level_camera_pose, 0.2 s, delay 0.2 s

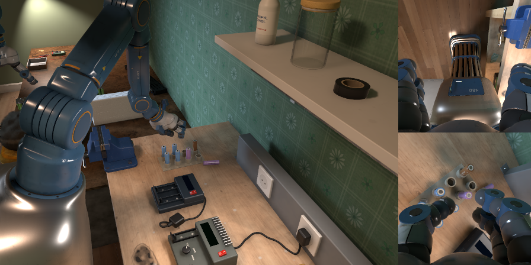R -83 638 1001, 49 80 34, 86 -38 -35, 23, tips 0 -24 116, 15 22 118, -15 22 118. L -604 405 920, 0 100 0, 94 0 35, 115, tips 0 72 116, 15 -71 117, -15 -71 117. Camera 787, 1 54 84, 100 -1 0
R479660500549580534586462465023t500500500i500500500m500500500 L349601480500600500594500535115t500500500i500500500m500500500

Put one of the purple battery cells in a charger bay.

R479659504551577538585460466023
